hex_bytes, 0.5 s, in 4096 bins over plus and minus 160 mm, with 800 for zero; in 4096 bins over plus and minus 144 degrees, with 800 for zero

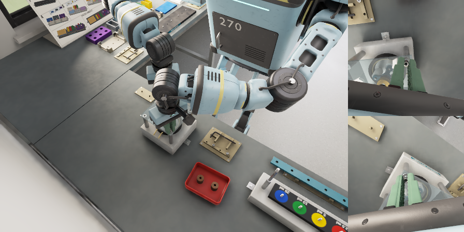R -56 642 594, 0 100 0, 99 0 10, 8. L -35 642 425, 0 100 0, -84 0 -54, 9. Base. Camera 781, -3 80 60, 100 3 0

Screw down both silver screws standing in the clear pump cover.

7FB7FA8027FF7FAB6AFEF8068077FF8037FBB6AFEF800800800
